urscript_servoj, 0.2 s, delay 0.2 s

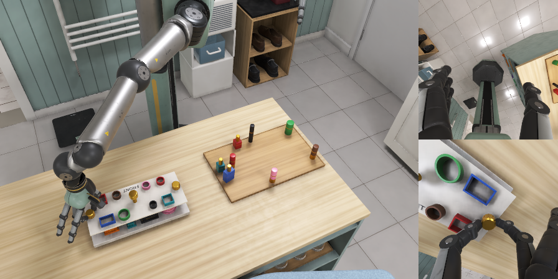R joints 69 115 -127 26 -69 54 122, -171 -845 87, 1 0 -100, -40 -92 -1, 20, tips 0 -19 146, 23 104 128, 0 19 148, -23 102 129. L joints 143 10 -119 97 -67 50 -96, 484 29 315, 0 0 -100, 0 -100 0, 126, tips 0 76 145, 23 -74 147, 0 -74 147, -23 -74 147. Torso joints 724. Base. Camera 256 -1425 1122, -6 66 -75, 100 10 0
servoj([1.2117, 2.0004, -2.2155, 0.4461, -1.1963, 0.9355, 2.1311]) # right
rq_move(214) # right
set_thumb([0.000, -0.019, 0.146]) # right
set_index([0.023, 0.104, 0.128]) # right
set_middle([0.000, 0.019, 0.148]) # right
set_ring([-0.023, 0.102, 0.129]) # right
servoj([2.4942, 0.1745, -2.0684, 1.6858, -1.1667, 0.8663, -1.6841]) # left
rq_move(0) # left
set_thumb([0.000, 0.076, 0.145]) # left
set_index([0.023, -0.074, 0.147]) # left
set_middle([0.000, -0.074, 0.147]) # left
set_ring([-0.023, -0.074, 0.147]) # left
set_torso([0.724])
set_base([0.000, 0.000, 0.0000])

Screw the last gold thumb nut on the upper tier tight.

servoj([1.1811, 2.0098, -2.1965, 0.4775, -1.1715, 0.9376, 2.0436]) # right
rq_move(209) # right
set_thumb([0.000, -0.020, 0.146]) # right
set_index([0.023, 0.103, 0.128]) # right
set_middle([0.000, 0.020, 0.148]) # right
servoj([2.4940, 0.1753, -2.0686, 1.6863, -1.1664, 0.8659, -1.6843]) # left
set_base([0.000, 0.000, 0.0001])
